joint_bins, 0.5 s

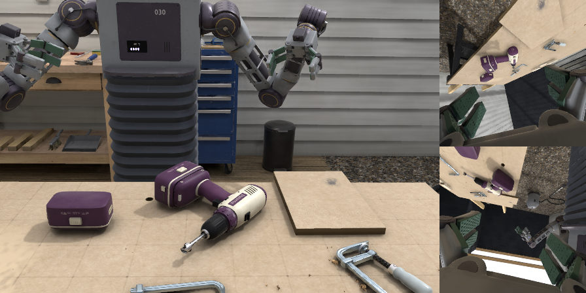R joints 26 40 -2 111 -70 90 -42, 503 -187 1155, 1 92 -39, -100 4 8, 112. L joints -21 31 58 140 86 -89 158, 392 429 1122, 72 -39 -58, 48 88 1, 112. Torso joints 365. Camera 1510 198 1324, -93 3 -36, 3 100 2

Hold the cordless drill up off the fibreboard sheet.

130 127 126 129 125 127 124 255 127 138 116 128 119 131 120 255 128
